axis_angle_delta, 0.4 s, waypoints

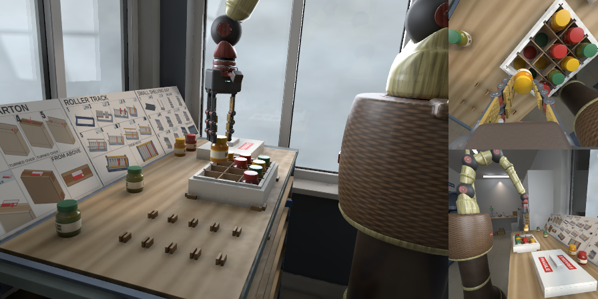R 514 169 201, 0 1 -100, -58 -82 -1, 39. Base. Camera 102 972 395, 43 -87 -26, -89 -46 6

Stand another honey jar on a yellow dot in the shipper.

position: -2.3 -7.0 -2.0; rotation: -0.91 0.41 0.06 0.6; gripper: 3.2
base: 0.0 0.0 0.0
